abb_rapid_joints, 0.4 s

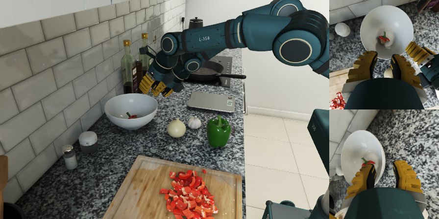R joints -17 59 -19 72 -27 15 65, 791 -114 121, 63 0 -77, -46 -80 -37, 39. L joints -14 62 3 52 -29 44 2, 793 8 200, 49 -12 -86, -39 -92 -9, 32. Torso joints 186. Camera 536 730 549, 23 -83 -50, -96 -27 1
T_ROB_R: MoveAbsJ [-16.7,59.1,-19.4,72.0,-27.0,15.0,65.4], vmax, fine, tool0;
T_ROB_R: g_MoveTo 39.5;
T_ROB_L: MoveAbsJ [-14.0,61.6,2.7,51.9,-29.1,43.8,2.3], vmax, fine, tool0;
T_ROB_L: g_MoveTo 31.5;
Set_torso [185.6];

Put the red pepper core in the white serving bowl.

T_ROB_R: MoveAbsJ [-20.8,52.5,-21.9,80.1,-27.2,14.5,66.4], vmax, fine, tool0;
T_ROB_R: g_MoveTo 38.0;
T_ROB_L: MoveAbsJ [-14.0,61.6,2.7,51.9,-29.1,43.7,2.3], vmax, fine, tool0;
T_ROB_L: g_MoveTo 30.0;
